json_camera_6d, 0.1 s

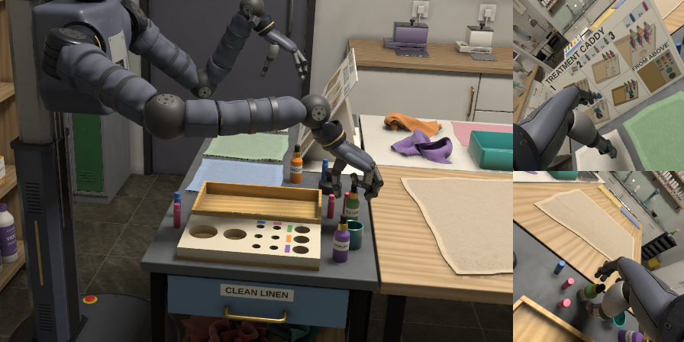R 219 50 1506, -4 92 39, 100 4 1, 52, tips 15 14 124, 23 80 126, 6 80 125, -10 40 66, -21 39 60. L 80 -291 2018, -4 93 38, -99 -8 9, 96, tips 15 12 123, 21 -106 124, 4 -106 125, -12 -107 122, -28 -104 102. Base. Camera 689, 4 -93 -38
{"right": {"position": [0.219, 0.050, 1.506], "rotation": [0.002, -0.386, 0.922, 0.999, 0.036, 0.013], "gripper": 0.052, "thumb": [0.015, 0.014, 0.124], "index": [0.023, 0.080, 0.126], "middle": [0.006, 0.080, 0.125], "ring": [-0.010, 0.040, 0.066], "little": [-0.021, 0.039, 0.060]}, "left": {"position": [0.080, -0.291, 2.018], "rotation": [-0.113, 0.371, -0.922, -0.993, -0.077, 0.090], "gripper": 0.096, "thumb": [0.015, 0.012, 0.123], "index": [0.021, -0.106, 0.124], "middle": [0.004, -0.106, 0.125], "ring": [-0.012, -0.107, 0.122], "little": [-0.028, -0.104, 0.102]}, "base": [0.000, 0.000, 0.000]}

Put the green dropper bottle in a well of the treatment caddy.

{"right": {"position": [0.218, 0.067, 1.513], "rotation": [0.002, -0.384, 0.924, 0.999, 0.034, 0.012], "gripper": 0.052, "thumb": [0.015, 0.014, 0.124], "index": [0.023, 0.080, 0.126], "middle": [0.006, 0.081, 0.125], "ring": [-0.010, 0.040, 0.065], "little": [-0.021, 0.039, 0.060]}, "left": {"position": [0.081, -0.292, 2.018], "rotation": [-0.113, 0.371, -0.922, -0.993, -0.077, 0.090], "gripper": 0.096, "thumb": [0.015, 0.012, 0.123], "index": [0.021, -0.106, 0.124], "middle": [0.004, -0.106, 0.125], "ring": [-0.012, -0.107, 0.122], "little": [-0.028, -0.104, 0.102]}, "base": [0.000, 0.000, -0.001]}
